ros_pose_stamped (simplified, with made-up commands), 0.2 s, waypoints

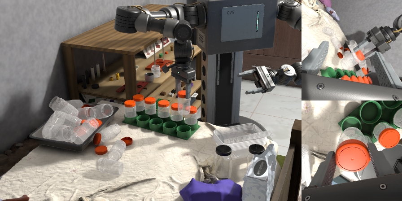R 351 -359 216, 0 0 -100, -92 -40 0, 54. L 435 -111 267, 17 -98 0, -78 -14 61, 76. Base. Camera 1811 -758 923, -89 15 -44, 19 98 -5
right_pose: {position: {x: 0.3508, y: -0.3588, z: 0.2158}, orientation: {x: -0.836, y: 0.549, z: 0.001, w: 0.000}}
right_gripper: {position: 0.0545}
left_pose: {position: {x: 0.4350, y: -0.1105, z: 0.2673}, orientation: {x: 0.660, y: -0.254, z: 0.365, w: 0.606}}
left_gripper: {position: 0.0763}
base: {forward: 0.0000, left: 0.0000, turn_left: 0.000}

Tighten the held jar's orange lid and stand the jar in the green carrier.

right_pose: {position: {x: 0.3526, y: -0.3603, z: 0.1939}, orientation: {x: -0.836, y: 0.549, z: 0.002, w: 0.001}}
right_gripper: {position: 0.0454}
left_pose: {position: {x: 0.4358, y: -0.1104, z: 0.2675}, orientation: {x: 0.692, y: -0.147, z: 0.265, w: 0.655}}
base: {forward: 0.0000, left: 0.0000, turn_left: 0.001}
